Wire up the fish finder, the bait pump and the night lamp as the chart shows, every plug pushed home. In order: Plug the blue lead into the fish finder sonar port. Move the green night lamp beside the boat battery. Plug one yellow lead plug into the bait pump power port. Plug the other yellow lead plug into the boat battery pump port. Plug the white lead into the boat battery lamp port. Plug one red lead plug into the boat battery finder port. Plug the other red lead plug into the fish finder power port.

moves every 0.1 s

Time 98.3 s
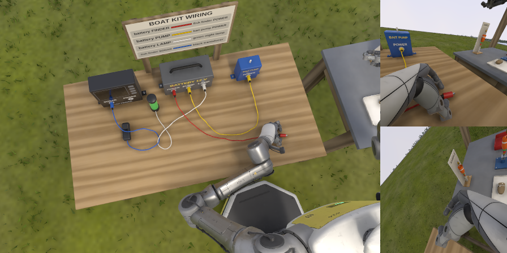C575 R667738385431540560571550549017t516528622i517574624m507547580r489543572e702781301 L603811321564577497495500400016t516472622i518427624m507453580r489457571e503782239

L504509499
L501504499
Lt500500501
Lt500498501i500503500
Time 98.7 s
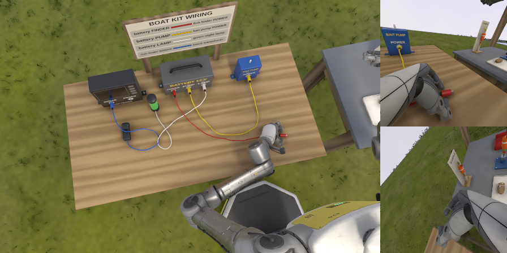C575 R667738385431540560571550549017t516528622i517574624m507547580r489543571e702781301 L604814321564577497495500400015t516472621i518427624m507453580r489457571e505783239

Lt500496501i500505500
hold
Lt500496501i500505500
Lt501496500i501505500
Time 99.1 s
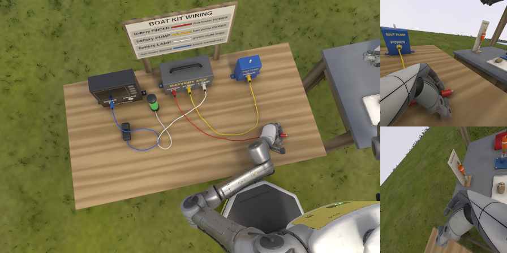C575 R667738385431540560571550549017t516528622i517574624m507547580r489543572e702781301 L605814321564577496495500400010t517469622i518432624m507453580r489457571e505783239

Li501505500
Lt501496500i501505500
L500502500i500505500
Lt500497501i500505500
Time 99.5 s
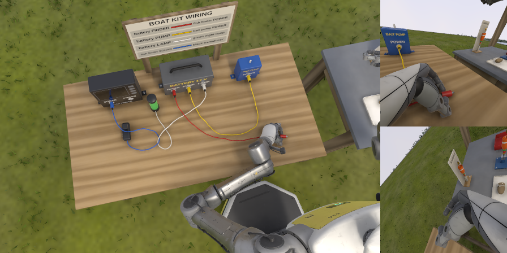C575 R667738385431540560571550549017t516528622i517574624m507547580r489543572e702781301 L605814321564577496495500400005t517466621i519437624m507453580r489457571e505783239

Lt500497500i500504498
Lt501485495i503515491m500500498r500499498
Lt502474489i505524483m500500496r500500497
Lt503470487i506526481r500500497
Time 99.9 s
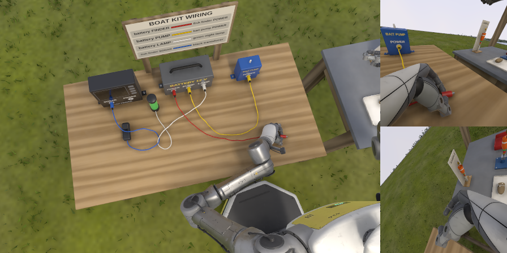C575 R667738385431540560571550549017t516528622i517574624m507547580r489543572e702781301 L605814321564577496495500400002t517465621i520440622m507453578r489456569e505783239

Lt503471488i505525482m500500497r500500497
Lt503472488m500500497r500500497
Lt503472488m500500497r500500497
Lt503472488m500500497r500499497
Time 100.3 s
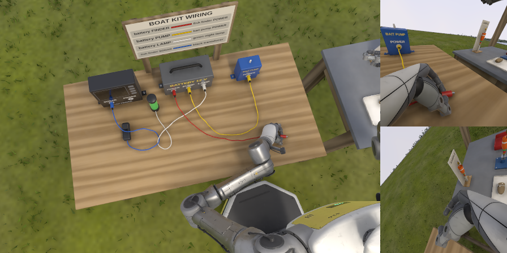C575 R667738385431540560571550549017t516528622i517574624m507547580r489543572e702781301 L605814321564577496495500400001t517464621i520441622m507453574r489457565e505783239

L498495499t503472488m500500497r500499497
L496484500500498500500t503472488m500500497r500499497
L486475503500494500500t503474489i505524484m500500497
L469474506500489499500t502479492i504519488m500500497r500499498
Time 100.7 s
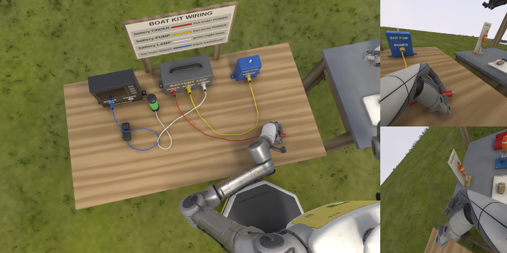C575 R667738386431540560571550549017t516528622i517574624m507547580r489543572e702781301 L603810322564577498497500400001t517464621i520440622m507453570r489455562e503782239

L455478509500485498500t501485495i503515492m500499497r500499498e483494483
L449484511499482497500t501483494e484495479
L446489512499480497500t502480493i504519489m500498499r500498499e489498477
L446491512499480497500t502477491i505521486m500499500r500499500e492500477
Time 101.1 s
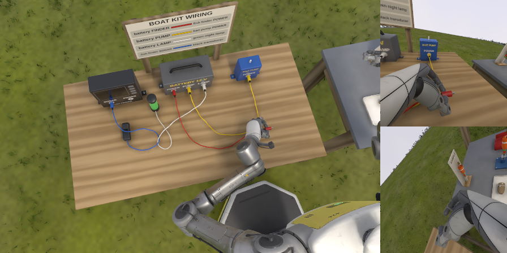C575 R667738385431540560571550549017t516528622i517574624m507547580r489543572e702781301 L582801328565574514523498403002t517464621i519440623m507452567r489454560e497780230

L446492512500480497500t502475489i505524484e494501479
L446492512500480497500t503472487i506526481m500500501e496501482
L446492512500480498500t503472487e498501485
L446493511500479498500t503472488e499501487
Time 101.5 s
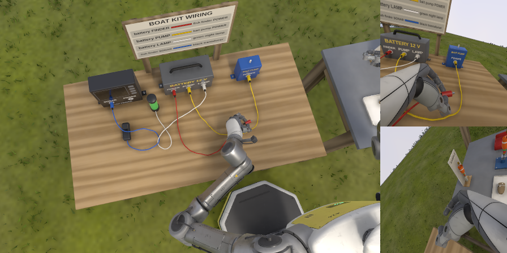C575 R667738385431540560571550549017t516528622i517574624m507547580r489543572e702781301 L559798334562572532550495413002t517464621i520440622m507451567r489453560e495780221

L446494509500479498500t503472488i506526482
L445494506500480498500t503472488
L444495503500480498500t503472487
L444496501500480499500t503472487e500501489
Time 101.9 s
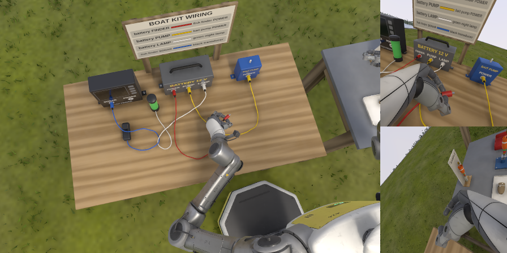C575 R667738385431540560571550549017t516528622i517574624m507547580r489543572e702781301 L535795337553570548572493431002t517464621i519440623m507451568r489453560e494781216

L444497498499480499500t503472487e499500490
L445498495499480499500t503472488e499499491
L445500492499480499500t503472488e499500490
L445499491499481500500t503472487e498499492
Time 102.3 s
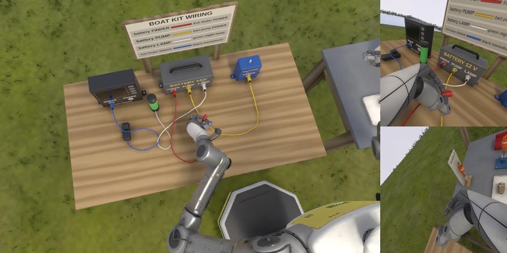C575 R667738385431540560571550549017t516528622i517574624m507547580r489543572e702781301 L511794336539570560588491454002t517464621i519440623m507451568r489453560e493780211

L444500490499481499500t503472487e498499494
L445500490499481499500t503472487e498498497
L445500491498481499500t503472487e498498500
L445499492498482499500t502472487e497497504
